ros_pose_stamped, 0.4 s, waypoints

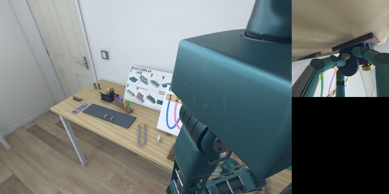R 224 -240 39, 83 22 -52, 20 75 63, 33, tips 0 3 146, 30 17 152, -32 18 152. Base. Camera -87 198 738, 79 -27 -56, -34 -94 -3
pose: {position: {x: 0.2242, y: -0.2396, z: 0.0394}, orientation: {x: 0.246, y: 0.837, z: 0.253, w: 0.419}}
gripper: {position: 0.0333}
thumb: {thumb_x: 0.0000, thumb_y: 0.0033, thumb_z: 0.1455}
index: {index_x: 0.0303, index_y: 0.0175, index_z: 0.1523}
middle: {middle_x: -0.0316, middle_y: 0.0183, middle_z: 0.1520}
base: {forward: 0.0000, left: 0.0000, turn_left: 0.000}

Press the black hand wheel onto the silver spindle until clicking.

pose: {position: {x: 0.2171, y: -0.2457, z: 0.0393}, orientation: {x: 0.247, y: 0.836, z: 0.252, w: 0.420}}
gripper: {position: 0.0181}
thumb: {thumb_x: 0.0000, thumb_y: 0.0046, thumb_z: 0.1450}
index: {index_x: 0.0073, index_y: 0.0105, index_z: 0.1442}
middle: {middle_x: -0.0075, middle_y: 0.0122, middle_z: 0.1439}
base: {forward: 0.0000, left: 0.0000, turn_left: -0.001}
